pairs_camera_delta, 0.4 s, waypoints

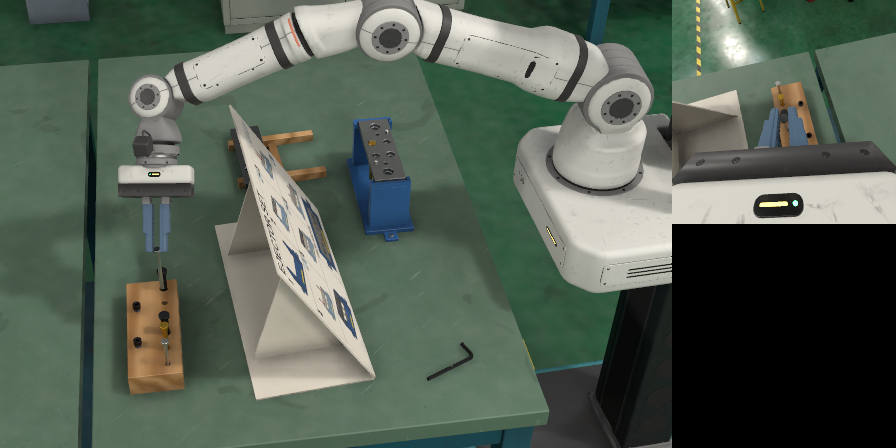R -276 32 1722, 1 100 -3, -100 1 -1, 10. Base. Camera 2195, 1 -75 -66

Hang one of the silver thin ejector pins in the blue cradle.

position x=+10 y=-95 z=+24 rotation rx=+0.0 ry=+1.7 rz=+1.6 grip=-10 | base forward=+0 left=+0 turn_left=+0.0
